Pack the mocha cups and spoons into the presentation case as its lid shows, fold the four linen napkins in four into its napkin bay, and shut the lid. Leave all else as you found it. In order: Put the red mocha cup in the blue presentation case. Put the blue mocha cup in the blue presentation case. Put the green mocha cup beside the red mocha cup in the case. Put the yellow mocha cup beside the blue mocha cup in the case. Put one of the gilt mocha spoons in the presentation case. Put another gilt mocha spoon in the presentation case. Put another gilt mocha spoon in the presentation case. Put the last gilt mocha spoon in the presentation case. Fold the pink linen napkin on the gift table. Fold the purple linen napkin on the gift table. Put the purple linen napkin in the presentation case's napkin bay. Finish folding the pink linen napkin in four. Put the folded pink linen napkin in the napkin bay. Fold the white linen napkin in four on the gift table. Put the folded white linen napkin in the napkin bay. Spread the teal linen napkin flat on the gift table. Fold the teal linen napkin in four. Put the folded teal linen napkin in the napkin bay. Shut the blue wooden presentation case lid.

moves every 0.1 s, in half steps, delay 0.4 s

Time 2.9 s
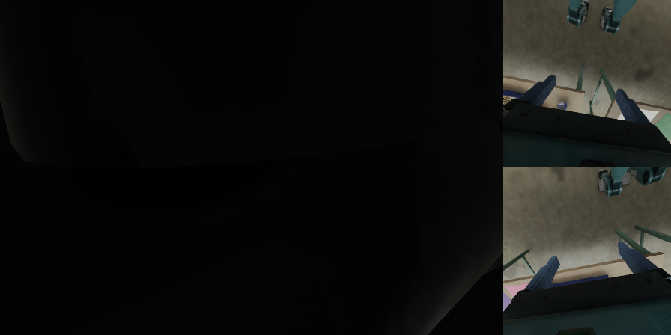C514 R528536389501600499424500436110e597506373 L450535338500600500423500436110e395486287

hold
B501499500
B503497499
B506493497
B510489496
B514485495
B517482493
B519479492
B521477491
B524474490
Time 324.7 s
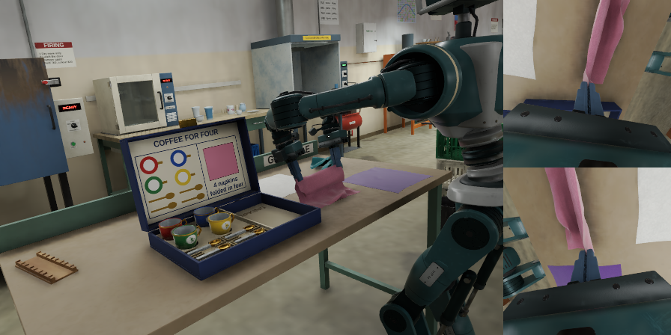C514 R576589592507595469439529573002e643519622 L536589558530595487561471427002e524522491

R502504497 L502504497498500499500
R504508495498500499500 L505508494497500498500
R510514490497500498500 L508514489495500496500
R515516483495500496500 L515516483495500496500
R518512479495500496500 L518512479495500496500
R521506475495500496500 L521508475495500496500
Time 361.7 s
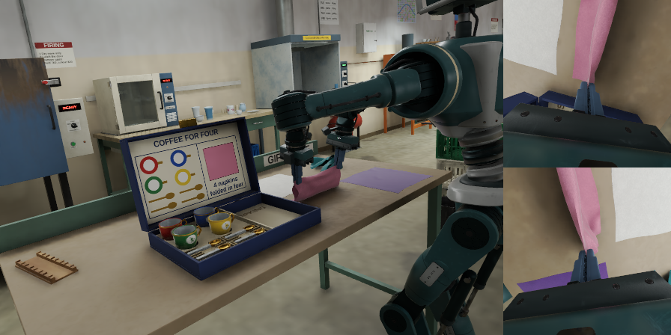C514 R576591592481598503437485576002e648510625 L534591557501598520563515424002e523520474

R515516479505500506500 L517516477505500504500
R517516480506500505500 L515516479504500505500
R518516479505500504500 L518516479504500505500
R518516479505500504500 L518516479505500504500
R518516479505500504500 L518516479505500504500
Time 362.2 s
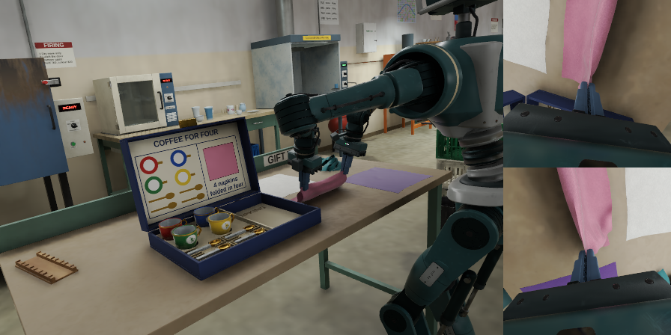C514 R581595586477597508437479575002e647511625 L539595551497597525563521425002e524522467

R518516479503500502500 L518518479505500504500
R518516479503500502500 L518516479
R518516479503500502500 L518516479503500502500
R518516476503500502500 L517516477
R518514479 L519516477503500502500
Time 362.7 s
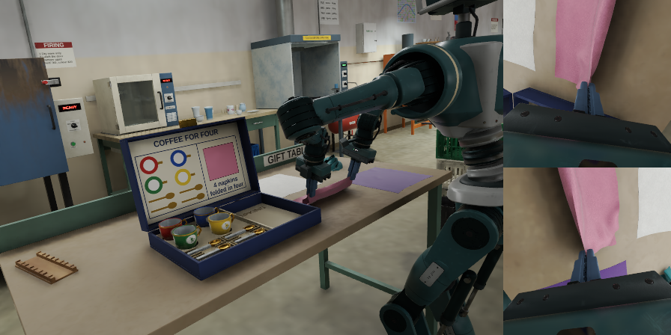C514 R586599580473596512438473574002e646514624 L544599545493596529562527426002e526523462

R519514477503500502500 L519514477503500502500
R518514479 L517514477502500504500
R515514479503500502500 L515514479502500504500
R511512486 L512510487
R507508490 L509508492
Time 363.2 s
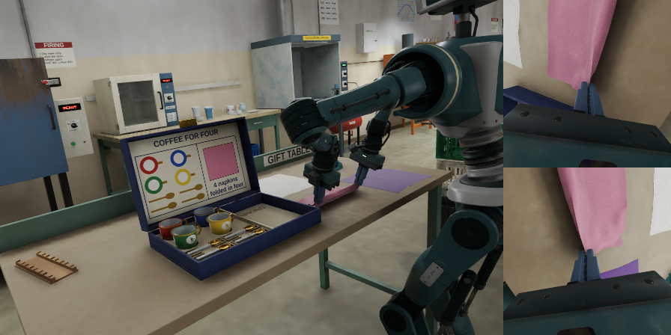C514 R590603575471595515439470573002e645518623 L549603539491594532561530427002e528524457

R504502495 L504504495
hold
hold
R500500500
R500500500500500500516 L500500500500500500516
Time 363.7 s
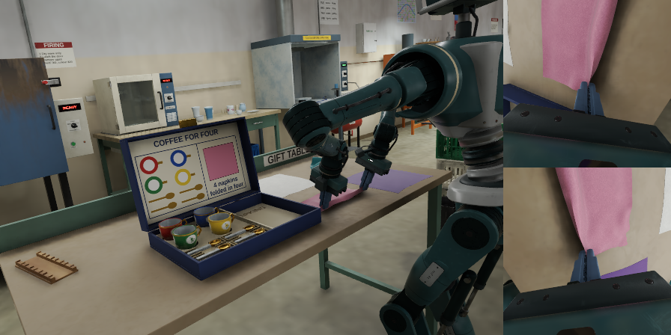C514 R594606571470594516439468573002e643522621 L552606536489594533561532427002e529526454

R500504500 L500502500
R500506500 L500506500
hold
hold
hold
R502500497 L502500497
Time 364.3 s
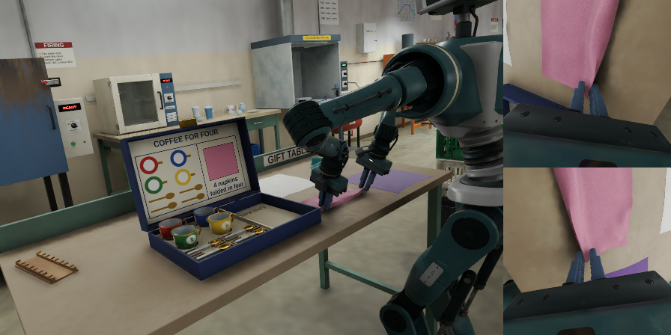C514 R594606571470594516439468573016e643522621 L552606535489594533561532427016e529526454

R509500492e497500498 L506500492
R515502483498500499500e494500495 L515500483498500499500
R518500479497500498500 L519500477497500498500
R518496479497500498500 L519496477497500498500
R517490480497500498500 L517490480497500498500
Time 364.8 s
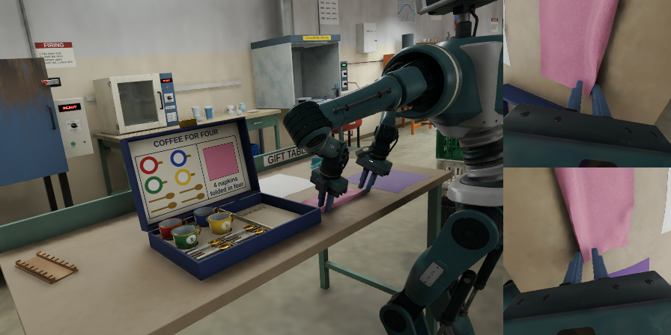C514 R594607570470594516439468573018e643523621 L552607535489594533561532427018e529526454

R511482486495500496500 L511482486495500496500
R506472492494500495536 L505470494495500494536
R499460502490500493500 L498460503492500491500
R493452510490500490500 L494454508489500492500e492478511
R488446513488500489500 L488446516487500490500
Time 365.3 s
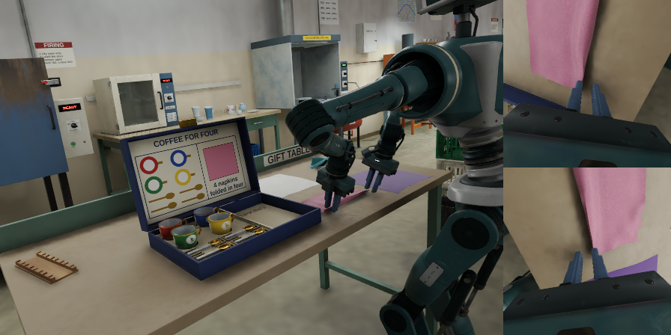C514 R599606565472595514439471574018e642523620 L557605530491595530561529426018e530525451

R484442518486500489500 L485440521487500488500
R483440520484500488500 L485440521485500487500
R485444521486500489500 L486444519487500488500
R487458515489500492500 L489458514490500490500
R491474508494500495500 L494474511
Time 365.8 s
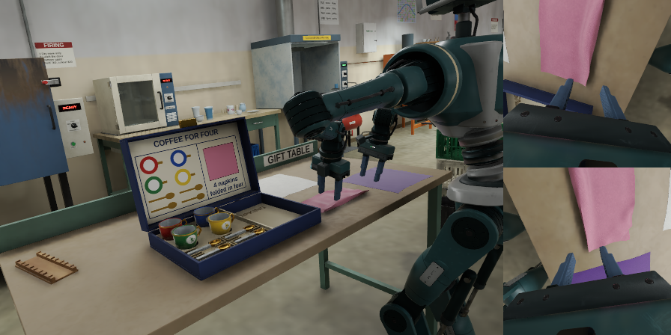C514 R597594566479598505437483576050e645515623 L555594531499598521563518424054e529520452

R496488505 L496488505497500498500
hold
hold
hold
L502500501
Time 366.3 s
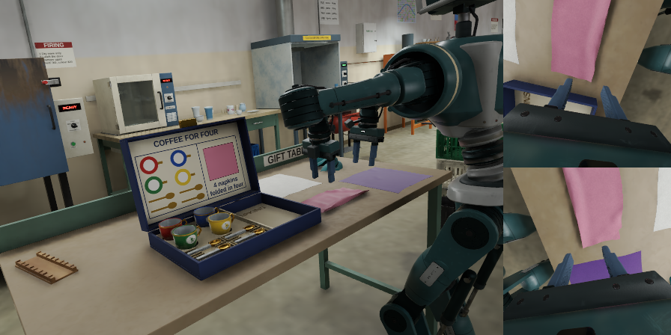C514 R594583570486599495436495577054e650508626 L552583535506599513564506423054e527517457

R502500501 B500501500
R503500502 L503500502 B500502500
R505500504501500498500 L505500504 B500503500
R508500503e505490504 L506500505 B501504500
R509500504 L508500506 B501505500
R510500507 L510502507 B501506500
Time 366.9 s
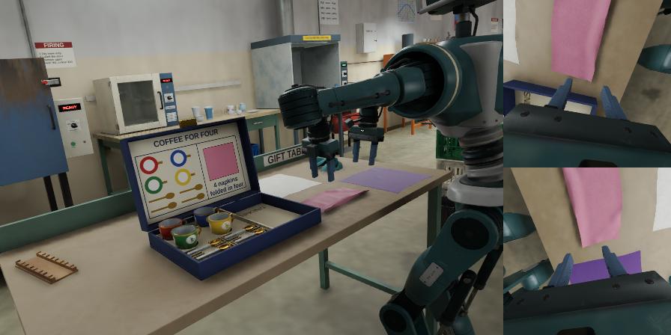C514 R594582571486599495436495577054e651508626 L552582535507599512564505423054e526517457

R511502508 L512502507 B501507500
R513500510 L514500508 B501508500
R514500511 L514500511 B501508500
R517500510 L516500512 B501509500
R519500511 L519500511 B502510500
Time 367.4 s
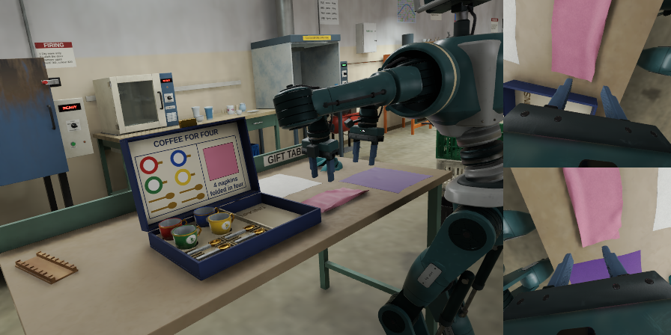C514 R594582570487599496436495577054e650507626 L552582535507599512564505423054e524517458

R519500511 L519500511 B502511500
R520500513 L520500513 B502512500
R522500514 L522500514 B502513500
R524500515 L524500515 B502513500
R523500517 L523500517 B502514500
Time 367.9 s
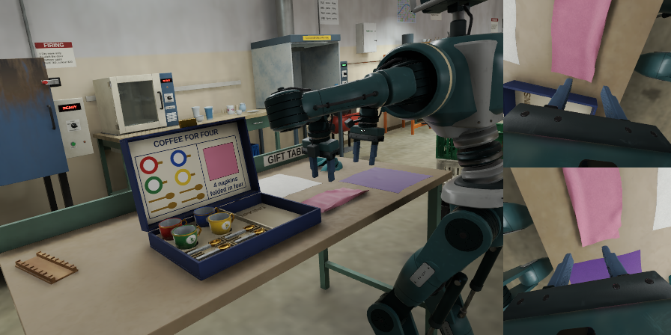C514 R594582571487599496436495577054e651506625 L552582536507599512564505423054e519518460

R524500518 L525500516 B502515500
R527500517 L525500516e495500534 B502515500
R527500517e532492507 L527500517 B502515500
R529500519e535492506 L529498519 B502516500
R527500517 L529500519 B503517500
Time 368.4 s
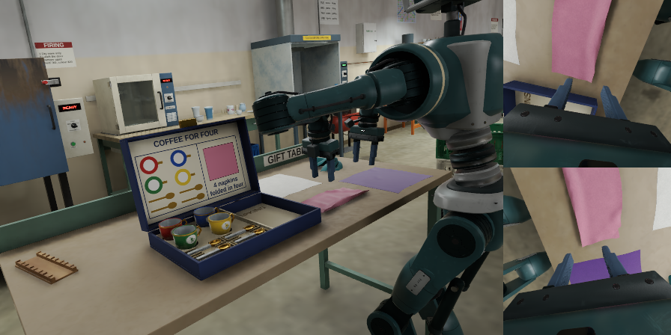C514 R594582571487599496436495577054e652506624 L552582536507599512564505423054e512519464

R529502519 L527502517 B503517500
R529498519 L527500520 B503517500
R530500520 L530500520 B502517500
R530500520 L530500520 B502517500
R530502520 L530500520 B502517500
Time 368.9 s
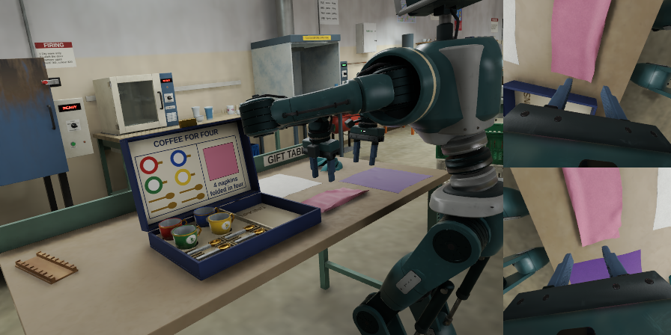C514 R594582571487599496436495577054e655506622 L552582536507599512564505423054e504521469

R530502520 L530500520 B503518500
R530500520 L530500520 B503518500
R530500520 L530500520 B503518500
R531500518e542494496 L530500520 B503517500
R531500518 L530500520 B502517500
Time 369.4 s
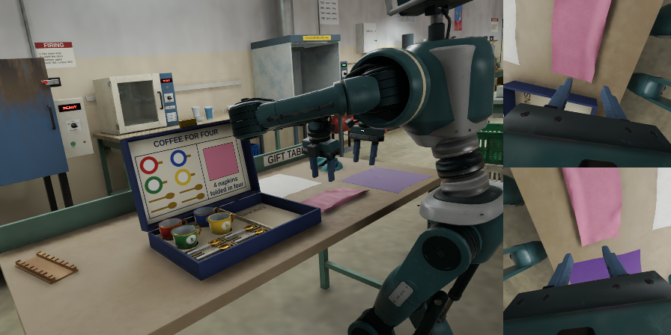C514 R594583571487599496436495577054e658506618 L552582536507599512564505423054e497522474

R530500520 L529500519 B502517500
R530502520 L529500519 B502517500
R529500519 L529500519 B503516500
R527500517 L529500519 B503516500
R527500517 L527500517 B502515500
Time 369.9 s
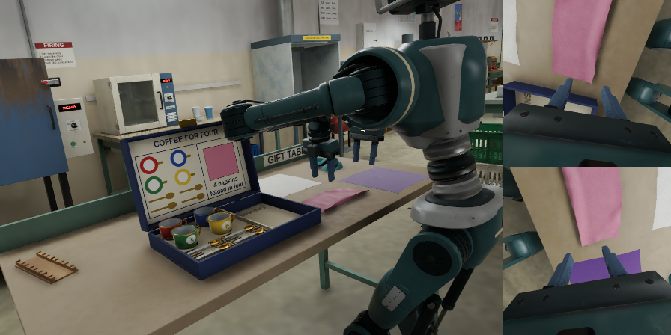C514 R595582571487599496436495577054e663505610 L552582536507599512564505423054e491524481

R525500516 L525500516 B502515501
R525500516 L525500516 B502514501
R525500516 L524500515 B502514500
R524500515 L523500517 B502513499
R522500514 L522500514 B502513500
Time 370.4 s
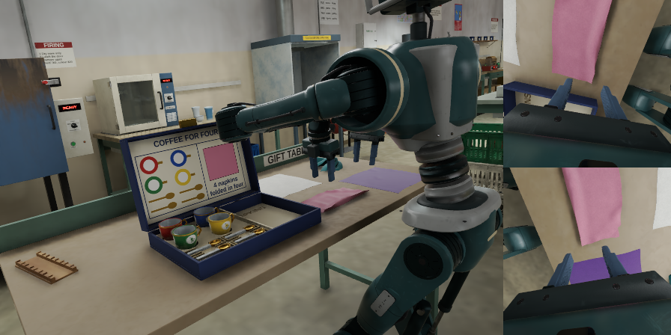C514 R595582571487599496436495577054e667506605 L552582536507599512564505423054e488525485

R519500514 L520500513 B502512500
R518500513 L519500511 B502511500
R517500510 L519500511 B502510500
R517500510 L516500512 B501510500
R514500511 L513500510 B501509500
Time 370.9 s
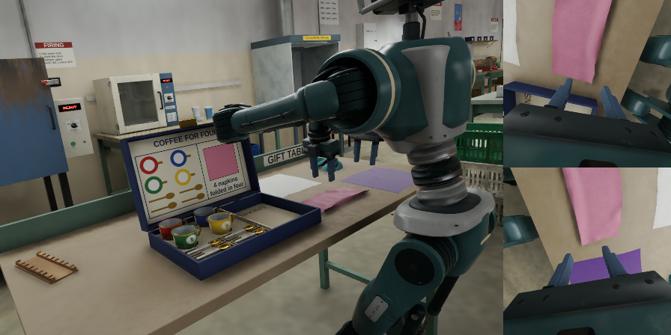C514 R595582571487599496436495577054e670507597 L553582536507599512564505423054e486526488

R513500510 L512500507 B501508500
R511500508 L512500507 B501506500
R511500506 L511500508 B501505500
R509500504 L508500506 B501505500
R506500505 L506500505 B501504500
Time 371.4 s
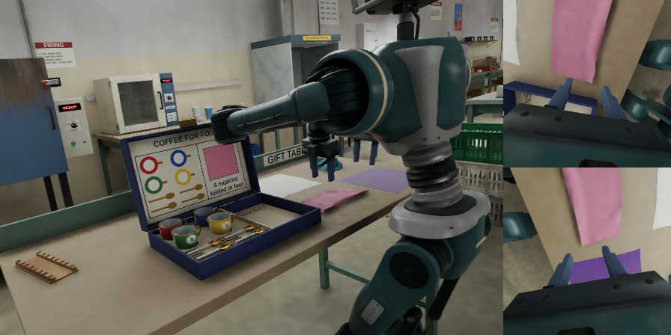C514 R594582571487599496436495577054e672509591 L552582536507599512564505423054e484527490

R503500502 B500503500
R503500502 L503500502
hold
hold
L500500500
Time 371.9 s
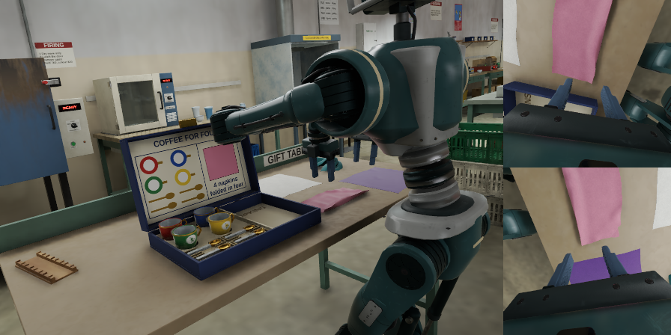C514 R594582571487599496436495577054e673509587 L552582536507599512564505423054e484527491

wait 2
R500502497501496498500 L496502505500496500500
R500506493501490498500 L494506511497490500500
R503512485502480497500 L490512520494480501500
R504516481502472494500 L487516528494472501500
R504518478503468492500 L483518533494468501500
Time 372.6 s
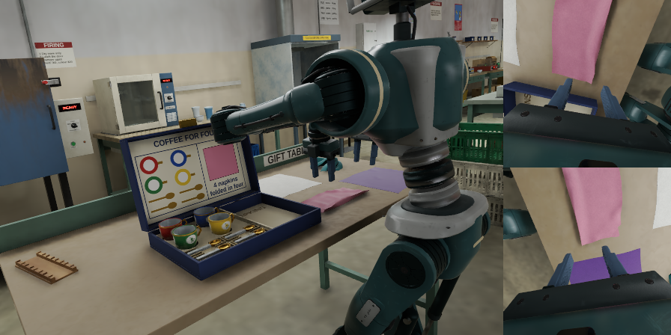C514 R595582571487599496436495577054e674509586 L553582536507599512564505423054e484527491

R502518477503466492500 L482518534493466502500
R503518475504466495500 L482518534493466502500
R505520476504466495500 L485518534494466501500
R504520478505466494500 L485518534494466501500
R501518478505466494500 L487516535493466502500
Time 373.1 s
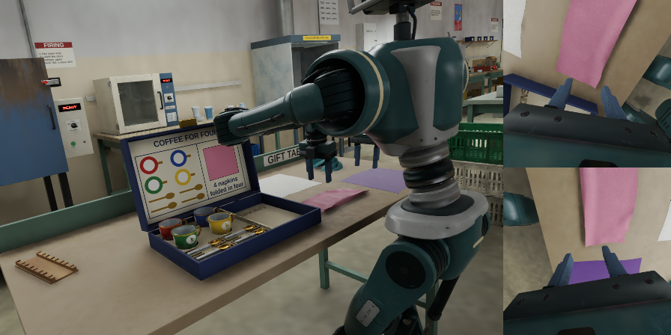C514 R595586568492600496423496563054e670510589 L550586542504600509577502437054e486529493

R495516476504466495500e455498517 L491514533493466502500
R489512477505466496500 L498514533494466501500
R483510480507466498500 L503512532494466501500
R481512479507468500500 L506512532493466500500
R480512480507466500500 L507510530493466500500
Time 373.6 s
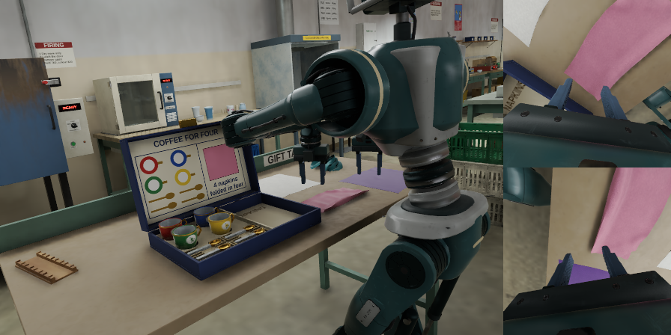C514 R596590561498600498407499536054e662511593 L546590551501600503593500464054e490531498

R478510479506466499500 L507510530494466501500
R478510479506466499500 L508510533494466501500
R478512479507466500500 L509512532494466501500
R476512485507466500500e439500505 L511512526494466501500
R471512489507466500500 L513512522496466499500
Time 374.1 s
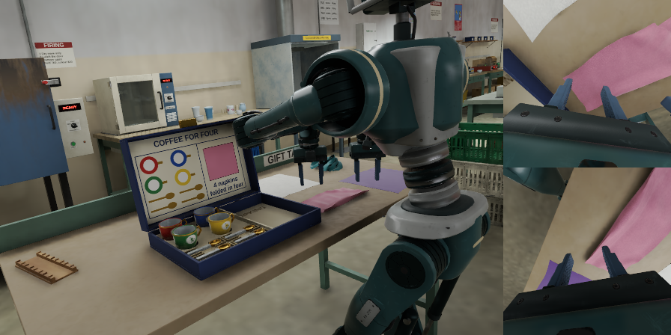C514 R592594556499600503400499505054e647511598 L546594559501600496600499495054e498533504

R468514493506466502500 L517514517494466498500
R465516497506466502500 L522516514495466496500
R464516501506466502500 L524516511495466496500
R463516503506466502500 L523518509494466498500
R462518507506468505500 L526518505494468498500
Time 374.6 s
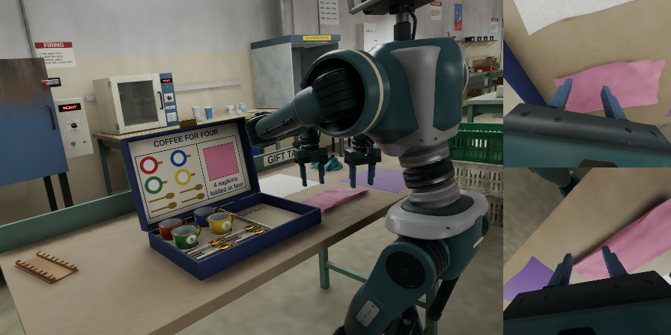C514 R586597551498600509403500474054e632512599 L549597567502600491596500526054e506535509

R464518511505470504500 L526520499497470498500
R472514511503478502500 L521516495497478498500
R478510509503486502500 L512510497498486499500
R491506506502492501500 L507506498498492499500
L503502500
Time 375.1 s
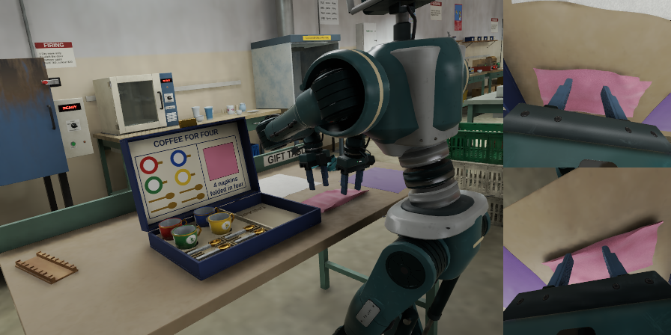C514 R576601551492599513416500446054e621514599 L555601570508599486584500555054e514538512

R499498502
hold
R500500500
R500504500 L500504500
R500508500 L500508500
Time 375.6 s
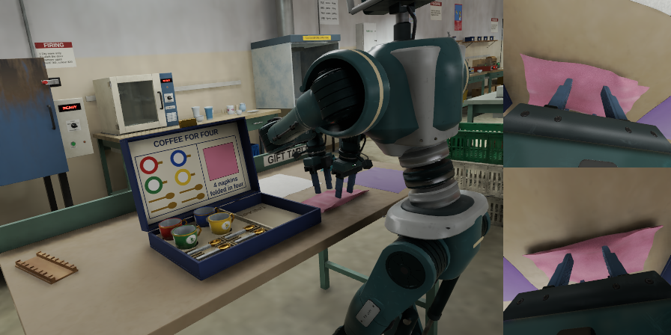C514 R572604553489598514424500435054e618514598 L559604569512598486576500565054e515540512

R500514500 L500514500
R500518500 L500518500
R500520500 L500520500
R500518500 L500518500
R500516500 L500516500
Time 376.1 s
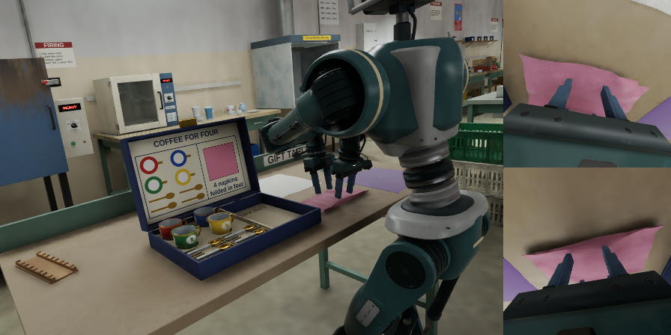C514 R572604553489598513424500435054e618514598 L559605569512598486576500565054e515541512

R500512500e504518498 L501512498
R500508500e510518500 L500508500
R502508501e513520500
L498510499
hold
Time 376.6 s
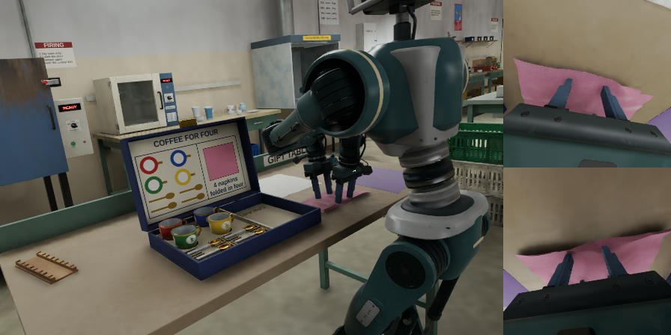C514 R572609553489598514424500435054e617517598 L559609569512598486576500565054e517542511

hold
R502508501500500500490 L498508499499500502492
R502508501500500500490
R502508501498500499490
R503508500498502499490 L498508499500500500492
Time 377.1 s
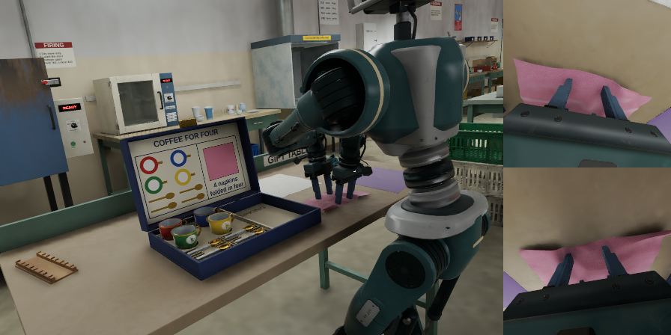C514 R572609553488598514424500435054e620520598 L559609569512598486576500565054e517543511

hold
R502508501500500500503
R502508501500500500490 L498508499497500500492
R502508501500500500490
R502508501498500499490 L498508499500500500492
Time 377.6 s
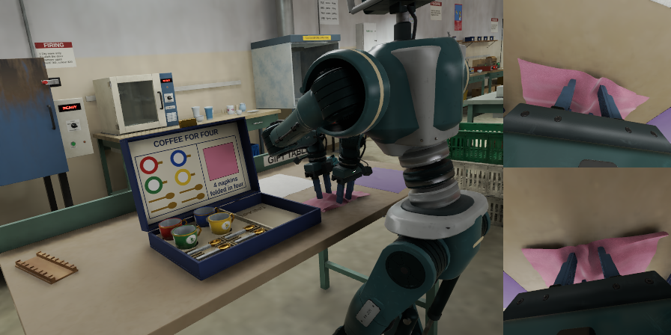C514 R572609553488598514423500436036e620520598 L559609569512598487576499564038e517543511

R503508500498500499493
hold
hold
R500508500500500500490 L497508500497500500492
hold
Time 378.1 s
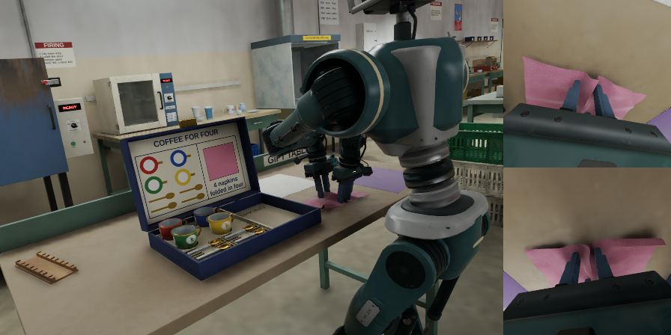C514 R572609553488598514424500436026e620520598 L559609569512598487577500564023e517543511

R500508500498500499497 L498508499500500500494
hold
hold
hold
R502508501500500500494 L498508499499500502495
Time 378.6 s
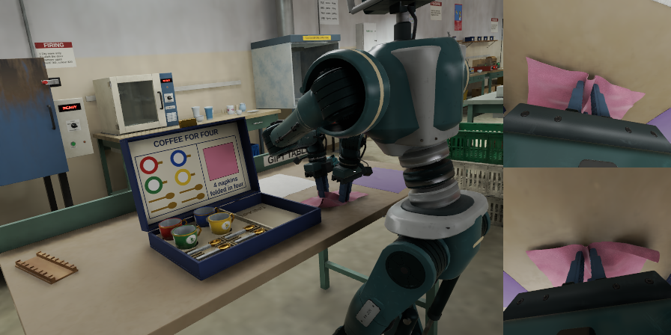C514 R572609553488598514424500435013e620520598 L559609569512598486577500564015e517542512

R500508500500500500494
L498508499498500499492
hold
hold
L497508500499498502500
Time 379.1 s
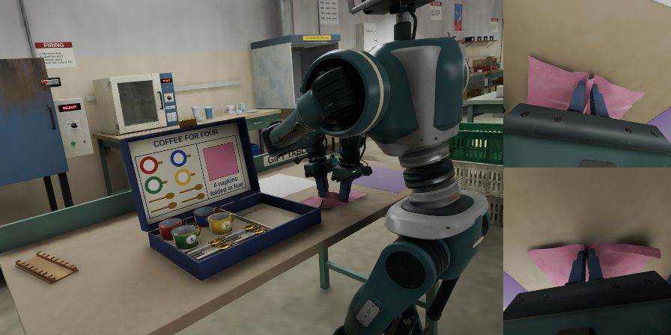C514 R572609553489598514424500435003e620520598 L559609569511598487577500564012e517543511

hold
hold
hold
hold
hold
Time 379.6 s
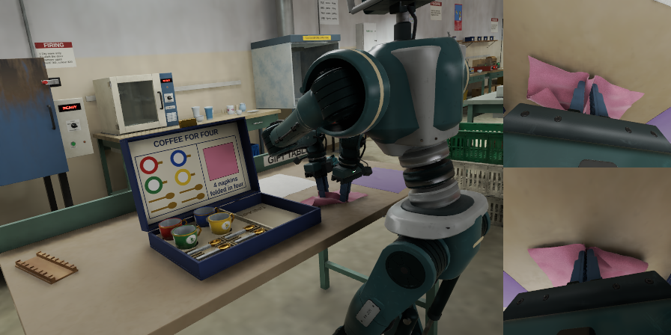C514 R572609553488598514424500435003e619520598 L559609569512598486576500564011e517543511

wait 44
L498506499500500500510
L498506499500500500494
L497506500500500500492
L497504500499500502493
L497504500499500502494
L497506500500500500494
L497504500500500500494
hold
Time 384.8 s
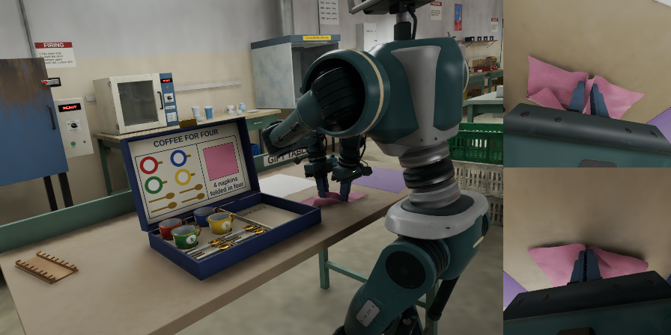C514 R572609553489598514424500435003e619520598 L559609569512598487576500564012e517543511

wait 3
R502504501 L497500500
R502496501 L497494500
R500484500 L499482502
R499472502500502500500 L499470502
R499464502 L499466502500502500500
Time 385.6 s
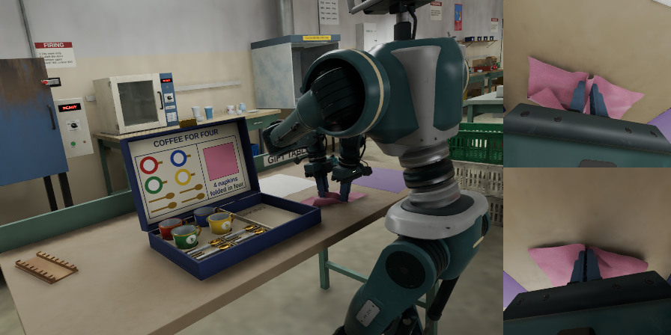C514 R572609553488598514424500435003e619520598 L559609569511598486577500564011e517542511

R496462502 L499466502
R494464501 L496464502
R494464501 L493464502
R494464501 L493464502
R493464502 L492464501
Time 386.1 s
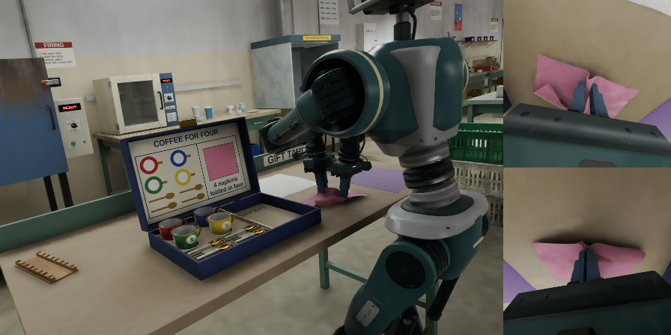C514 R571604554489598514423500436002e621517598 L558604569511598486577500564011e515540512

R492462501 L492462501
R492462501 L493462502
R492464501 L493464502
R493466502e503474500 L493464502
R493466502e501472498 L494466501
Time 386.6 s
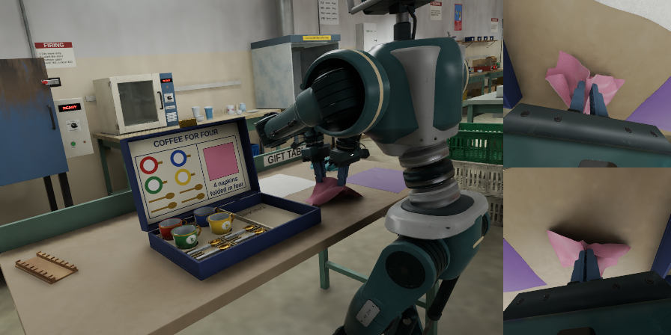C514 R570594554489598514423500436002e622511599 L557594570511598486577500564011e513536513

R493466502 L494468501
R494474501 L494476501
R497484500 L496484502
hold
L500498500
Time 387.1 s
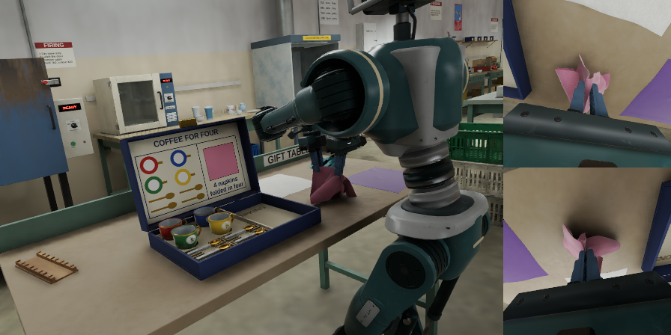C514 R568585555489598514423500436002e622504599 L555585570511598486577500564011e511531513

hold
hold
hold
hold
hold
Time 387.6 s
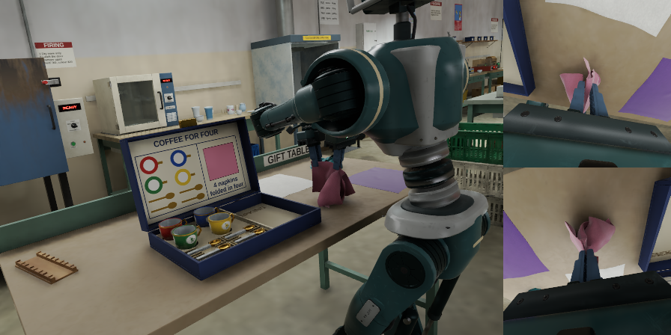C514 R567581555489598514423500436002e622501598 L554581571511598486577500564011e510529513

hold
hold
hold
hold
R497496498 L497496500
